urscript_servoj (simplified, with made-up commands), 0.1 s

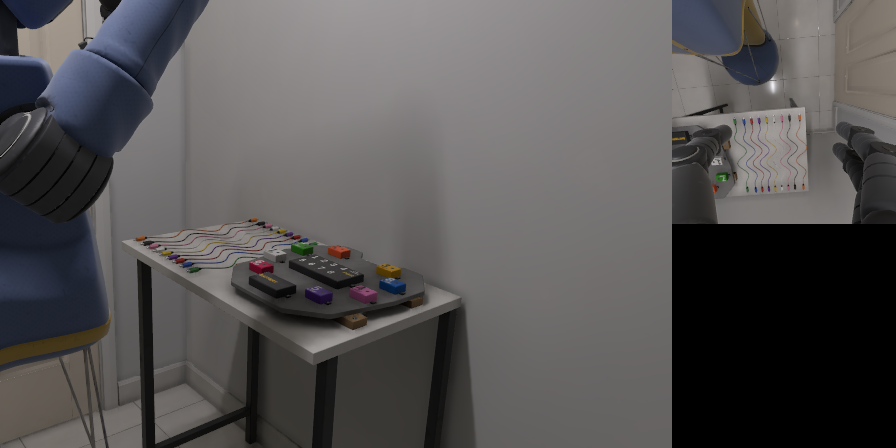R joints 141 -11 -82 104 -69 47 128, 329 351 1184, 0 0 -100, 0 100 0, 136, tips 0 -80 177, 15 78 179, -15 78 179. Torso joints 559. Base. Camera -83 -1151 1335, 56 78 -27, 82 -57 6
servoj([2.4649, -0.1953, -1.4349, 1.8138, -1.2032, 0.8132, 2.2328])
rq_move(27)
set_thumb([0.000, -0.080, 0.177])
set_index([0.015, 0.078, 0.179])
set_middle([-0.015, 0.078, 0.179])
set_torso([0.559])
set_base([0.000, 0.000, 0.0000])

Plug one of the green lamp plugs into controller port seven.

rq_move(52)
set_thumb([0.000, -0.073, 0.176])
set_index([0.015, 0.067, 0.178])
set_middle([-0.015, 0.067, 0.178])
